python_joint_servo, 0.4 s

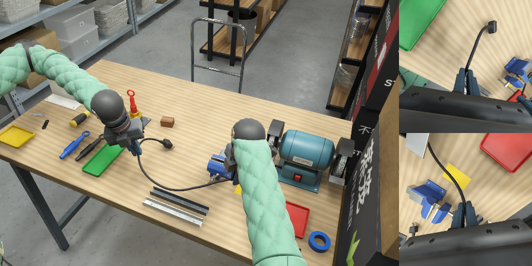R joints 81 26 -84 93 -94 85 -109, 809 33 90, -1 14 -99, -8 -99 -14, 6. L joints 74 65 -77 139 -111 90 142, 570 251 123, 26 0 -96, 90 -36 24, 6. Torso joints 672. Camera 437 -478 833, 33 67 -66, 90 -44 0
right.servo_j([1.421, 0.446, -1.474, 1.617, -1.644, 1.475, -1.905])
right.gripper.move(0.006)
left.servo_j([1.296, 1.128, -1.350, 2.427, -1.935, 1.566, 2.475])
left.gripper.move(0.006)
torso.move(0.672)

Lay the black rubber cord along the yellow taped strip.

right.servo_j([1.376, 0.405, -1.482, 1.460, -1.445, 1.634, -2.123])
right.gripper.move(0.000)
left.servo_j([1.289, 1.054, -1.341, 2.426, -1.940, 1.591, 2.581])
left.gripper.move(0.000)
